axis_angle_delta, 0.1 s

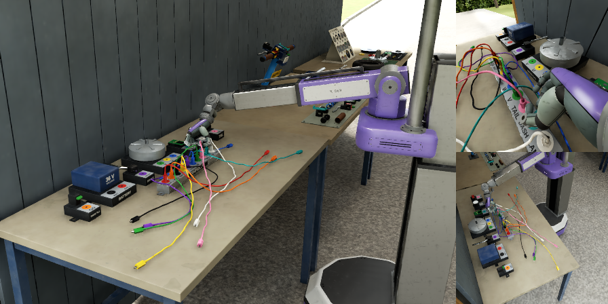R 775 167 64, -42 52 -75, 86 49 -14, 13, tips 17 25 105, 17 69 106, 6 38 93, -9 32 79, -18 32 70. Base. Camera 108 1967 805, 27 -89 -37, -96 -29 1

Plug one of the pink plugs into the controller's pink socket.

position: 2.6 -2.4 2.6; rotation: -0.93 -0.09 -0.36 6.4; gripper: 1.4; thumb: 0.0 0.1 0.0; index: 0.0 0.0 0.0; middle: 0.0 0.2 0.3; ring: 0.0 0.0 -0.1; little: 0.0 0.0 0.1
base: 0.0 0.0 0.0
